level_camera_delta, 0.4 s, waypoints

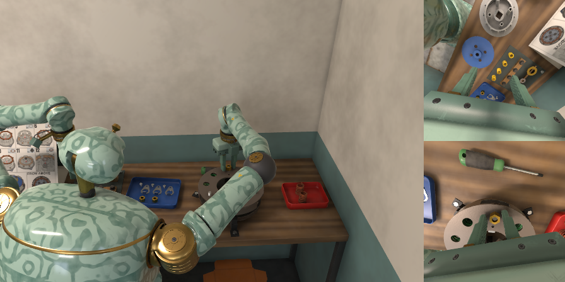R 74 878 1173, 0 100 0, 91 0 42, 30. L -435 786 1026, 0 100 0, -41 0 91, 66. Base. Camera 991, 1 55 84, 100 -2 0

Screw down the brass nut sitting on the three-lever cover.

R501500500500387500500 L500500500 B500500500
